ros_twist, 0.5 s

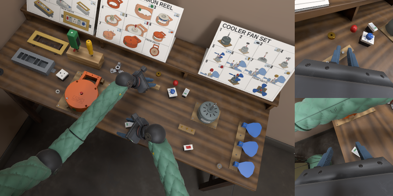R 671 -25 101, 7 72 -69, 99 -11 -1, 72. L 983 -42 43, 59 -53 -61, -67 -75 1, 22. Base. Camera 350 -184 1201, 42 10 -90, 41 -91 9

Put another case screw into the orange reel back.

right_twist: {linear: {x: 0.000, y: 0.001, z: 0.000}, angular: {x: 0.00, y: 0.00, z: 0.00}}
right_gripper: {position: 0.072}
left_twist: {linear: {x: 0.000, y: 0.000, z: -0.012}, angular: {x: 0.00, y: 0.00, z: 0.00}}
left_gripper: {position: 0.000}
cmd_vel: {linear: {x: 0.000, y: 0.000}, angular: {z: 0.000}}
